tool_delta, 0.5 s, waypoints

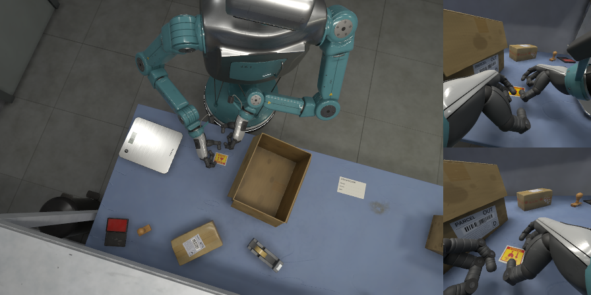R -20 1100 203, 69 70 -19, -26 0 -97, 31, tips 16 15 108, 16 79 108, 6 43 75. L -4 1082 276, -69 71 -14, -19 0 98, 23, tips 16 -21 106, 17 -73 108, 6 -43 74. Camera 1128, -1 98 21, 100 1 0

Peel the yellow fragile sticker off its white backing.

R469507525498500502501t500500499i500500500m500500500 Lt500499500i500500500m500501500
